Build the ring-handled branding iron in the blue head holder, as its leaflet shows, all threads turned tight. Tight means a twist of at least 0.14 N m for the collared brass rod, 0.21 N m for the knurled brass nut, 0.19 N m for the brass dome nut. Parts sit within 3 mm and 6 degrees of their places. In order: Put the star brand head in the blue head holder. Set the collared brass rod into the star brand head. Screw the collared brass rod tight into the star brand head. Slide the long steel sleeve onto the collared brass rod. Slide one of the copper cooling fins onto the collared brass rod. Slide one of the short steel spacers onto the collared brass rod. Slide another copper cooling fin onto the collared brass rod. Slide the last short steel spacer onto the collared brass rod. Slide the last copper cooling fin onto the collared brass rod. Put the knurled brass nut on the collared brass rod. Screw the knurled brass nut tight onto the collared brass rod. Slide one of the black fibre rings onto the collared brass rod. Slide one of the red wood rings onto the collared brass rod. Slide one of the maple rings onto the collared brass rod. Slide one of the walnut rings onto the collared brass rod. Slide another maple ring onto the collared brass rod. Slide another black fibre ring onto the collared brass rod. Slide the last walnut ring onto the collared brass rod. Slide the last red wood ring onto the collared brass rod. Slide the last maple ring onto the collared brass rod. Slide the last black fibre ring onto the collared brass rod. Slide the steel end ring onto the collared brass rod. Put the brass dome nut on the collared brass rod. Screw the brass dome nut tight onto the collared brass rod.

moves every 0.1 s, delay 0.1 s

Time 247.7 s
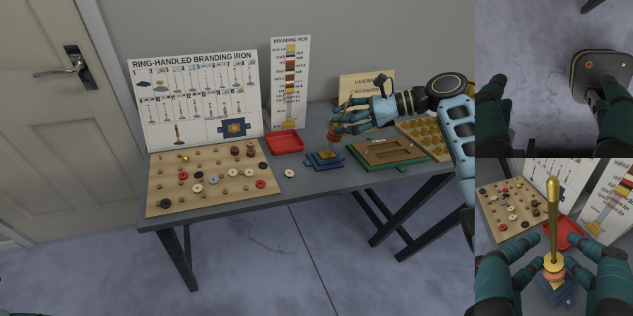C545 R573589377425555537544500590032t519476631i519524631m481520632r481479632e605580287 L399628260500600500598500520112t519566631i519434631m481434631r481566631e381553189 E488545

R499497496501554501500e527504445
R497498496501555501500e519498460
R496498496502554501500e508501480
R495498497502554500500e494509503
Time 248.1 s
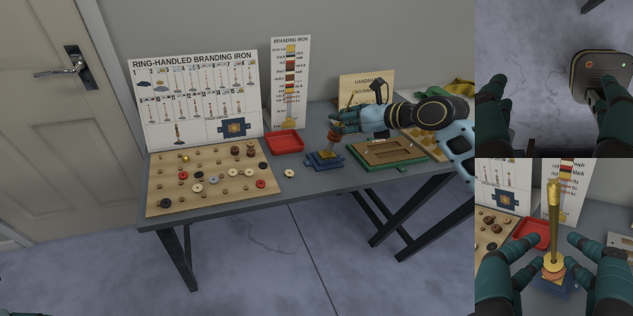C545 R574589377461556573588500547032t519476631i519524631m481520632r481479632e614582269 L399628261500600500598500520112t519566631i519434631m481434631r481566631e381553189 E488545

R497498499503556500500
R498497500503557500500
R498496501503558500500
R498496501502558500500
